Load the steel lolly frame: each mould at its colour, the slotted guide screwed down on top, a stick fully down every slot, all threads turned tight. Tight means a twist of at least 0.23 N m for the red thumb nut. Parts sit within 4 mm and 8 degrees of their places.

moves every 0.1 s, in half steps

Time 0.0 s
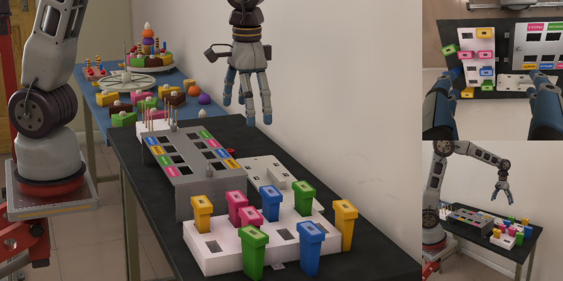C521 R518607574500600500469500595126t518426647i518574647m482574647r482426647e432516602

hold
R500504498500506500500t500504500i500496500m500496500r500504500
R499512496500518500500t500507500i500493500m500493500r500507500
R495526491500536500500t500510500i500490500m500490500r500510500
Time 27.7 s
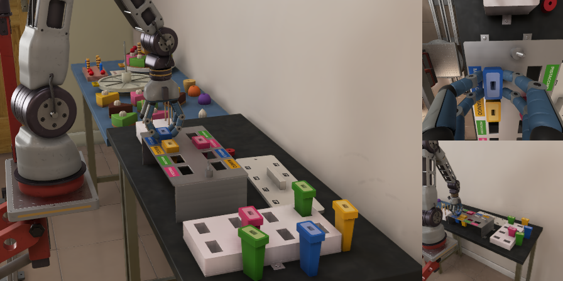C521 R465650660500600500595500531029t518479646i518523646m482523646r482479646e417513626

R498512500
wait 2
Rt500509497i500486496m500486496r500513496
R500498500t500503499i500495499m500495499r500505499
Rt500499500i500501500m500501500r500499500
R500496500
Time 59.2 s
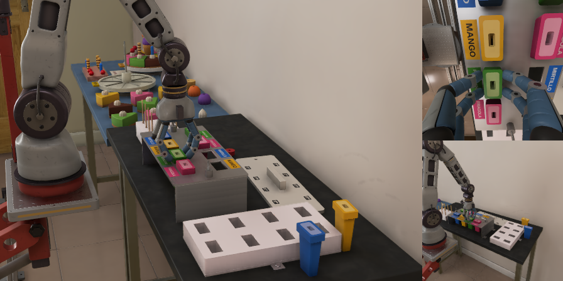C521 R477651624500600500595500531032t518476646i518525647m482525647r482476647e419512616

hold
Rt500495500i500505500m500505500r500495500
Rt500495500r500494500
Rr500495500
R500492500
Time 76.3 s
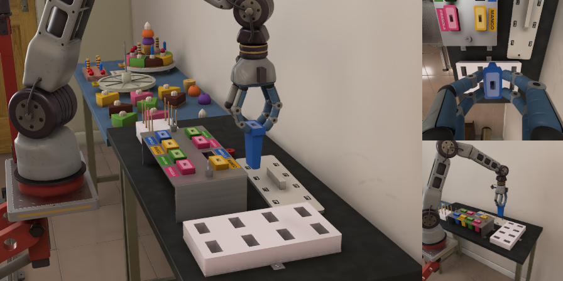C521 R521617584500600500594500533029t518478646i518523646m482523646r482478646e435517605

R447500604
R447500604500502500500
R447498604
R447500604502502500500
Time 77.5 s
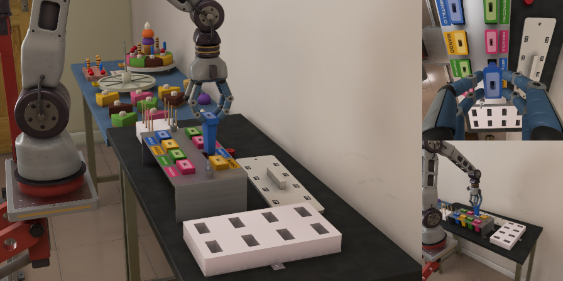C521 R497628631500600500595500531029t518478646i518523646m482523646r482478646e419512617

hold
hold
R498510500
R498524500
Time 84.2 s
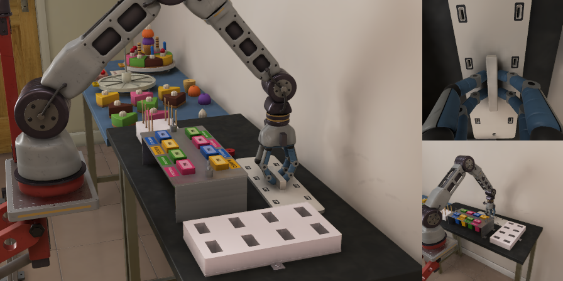C521 R541674637500600500597500525012t518486646i518514646m482514646r482486646e475544626

Rt500517492m500477488r500523488
Rt500516493i500478489m500477489
Rt500515493r500522489
hold
R500498500
R500486500
R500470500
R500440500
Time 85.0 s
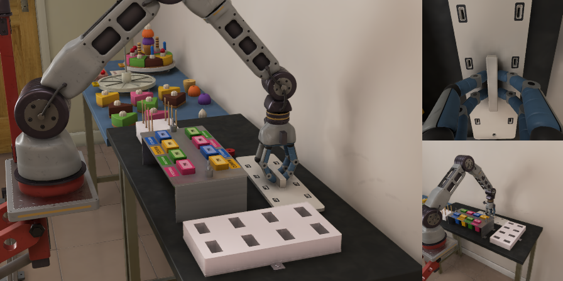C521 R541673637499600500597500525011t518487646i518514646m482514646r482487646e474543626

R500412500
R500390500
R500384500
R496386499
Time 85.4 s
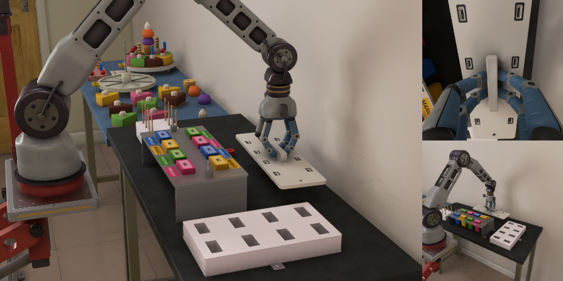C521 R541652638500600500597500525011t518487646i518514646m482514646r482487646e465534624

R488392500
R470414500
R446440499500498500500
R415468499
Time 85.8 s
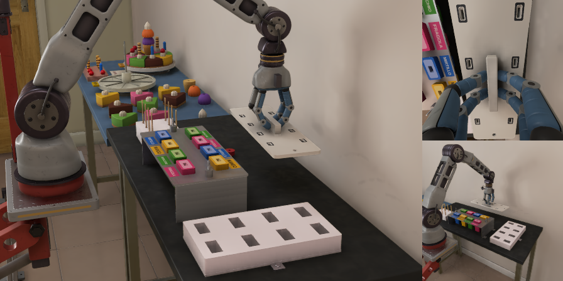C521 R535634637500600500597500526011t518487646i518514646m482514646r482487646e453526623

R395486498500496500500
R385498498
R383500498500496500500
R383498500500496502500
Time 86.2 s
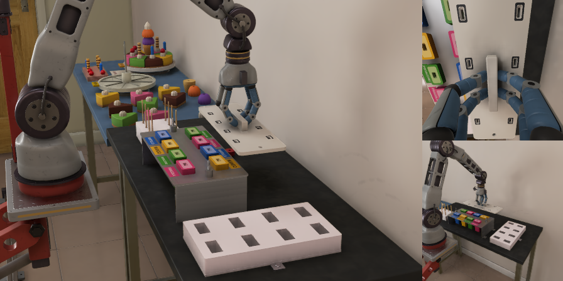C521 R513633637501600500596499528011t518487646i518514646m482514646r482487646e435517621

R383498498500496502500
R389502499
R397508498500498500500
R426518498
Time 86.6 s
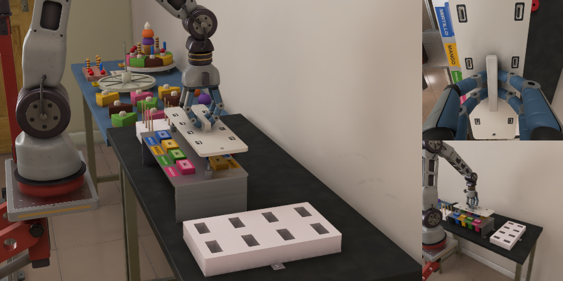C521 R490634637500600500595499530011t518487646i518514646m482514646r482487646e417512618

R456522498500498502500
R484518500
hold
hold
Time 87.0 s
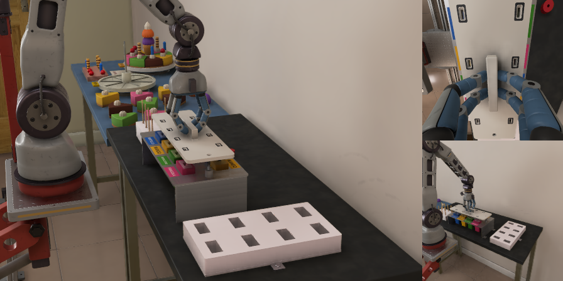C521 R484637637500600500595500531011t518487646i518514646m482514646r482487646e415512618

hold
R500500500
R498504500
R498508500500500498500
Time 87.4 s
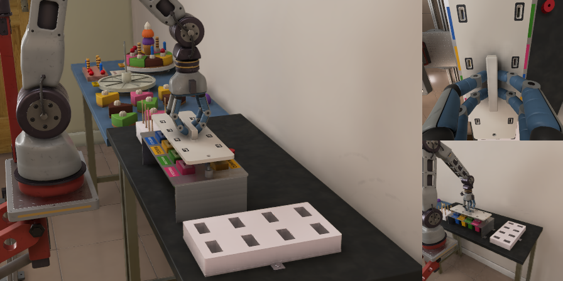C521 R484638637500600500595500531011t518487646i518514646m482514646r482487646e416512618

R498508500
R500510500
R500510500
R500510500
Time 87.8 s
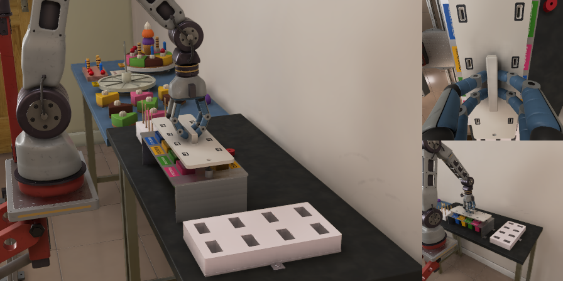C521 R484641636500600500595500531011t518487646i518514646m482514646r482487646e417512619

R500508500
R500508500
R500510500
R500510500
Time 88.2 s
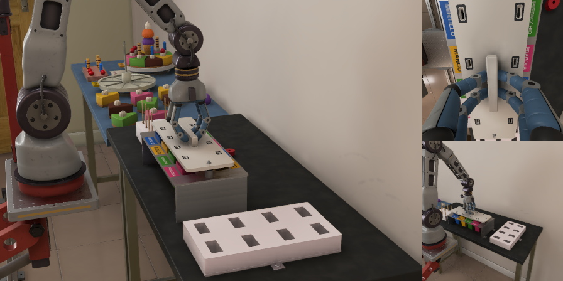C521 R484643637501600500595499531011t518487646i518514646m482514646r482487646e419512619

R500510500
R498508500
R500506500
hold
hold
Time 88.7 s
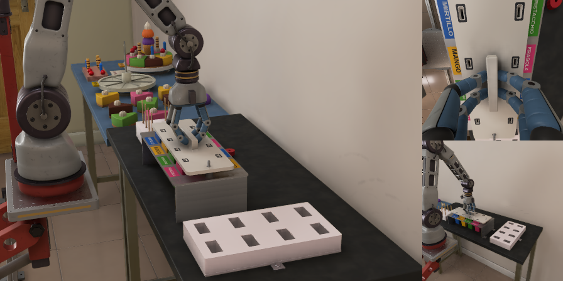C521 R484645637501600500595499531012t518486646i518514646m482514646r482486646e421513620

hold
Rt500509496i500486494m500486494r500514494
Rt500502499i500497499m500497499r500503499
Rt500499500i500501500m500501500r500499500
R500500500
Rt500499500r500499500
Rt500499500i500501500m500501500
Rt500496500i500504500m500504500r500496500
Rt500493500i500507500m500507500r500492500
Rr500493500
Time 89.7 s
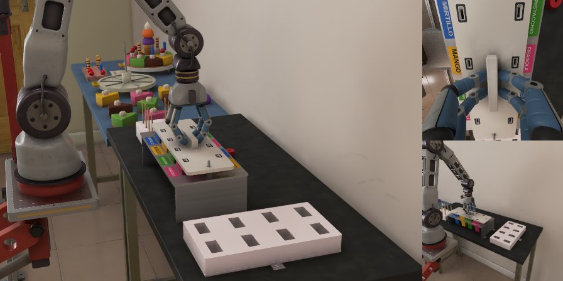C521 R484645637501600500595499531022t518481646i518519646m482519646r482482646e421513620

R500496500
R500482502
R503468506500494500500
R511462524500480500500t500500501
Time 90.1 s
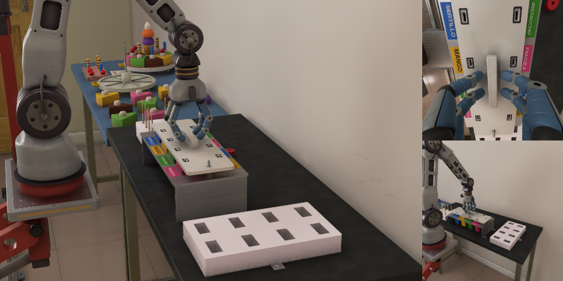C521 R484641637501600500595499532030t518477646i518523646m482523646r482477646e418512619

R524466546500462500500i500500501
R538480574500440500500
R548494591500424502500
R553502602500416502500
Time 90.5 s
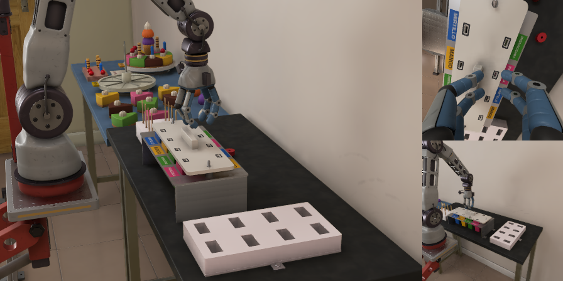C521 R491637650500600500576500565030t518477647i518523647m482523646r482477646e423513623

R552500604500414500500
R554504606500414500500
R552512604500414500500
R551528602502418500500
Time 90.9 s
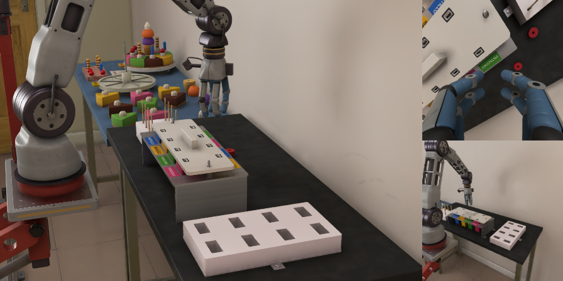C521 R502638672500600499525501597030t518477647i518523647m482523646r482477646e435519634

R548546593502424498500
R542570578500436498500
R532588561500448498500
R521598541502466500500
